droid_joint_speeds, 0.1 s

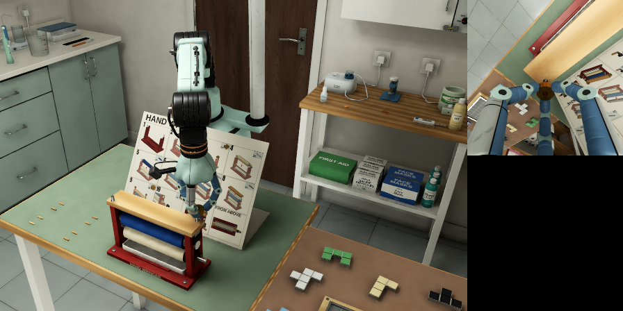R joints -33 51 44 -2 80 -165, 556 366 200, -1 2 -100, -95 -31 1, 23, tips 0 -19 146, 17 10 145, -17 10 146. Torso joints 301. Base. Camera 1246 833 816, -76 -41 -50, -48 88 1

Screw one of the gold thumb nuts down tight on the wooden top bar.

[0.00, 0.02, -0.03, 0.00, 0.02, 0.00, 0.94, 0.000, 0.000, 0.000, 0.000, 0.000, 0.000, 0.000, 0.000, 0.000, 0.000, 0.000, 0.000, 0.00]
